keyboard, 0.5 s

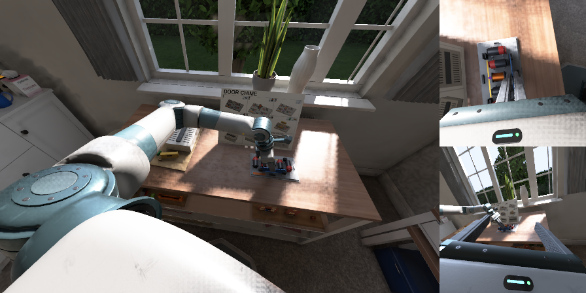R 498 337 -99, -17 7 98, 91 38 13, 128. L 251 602 377, 40 92 -5, -14 0 -99, 8. Base. Head 30 50. Camera 651, 0 76 65, 100 0 0

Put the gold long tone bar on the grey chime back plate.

L> a60 r42 w21 k5 q14 j5
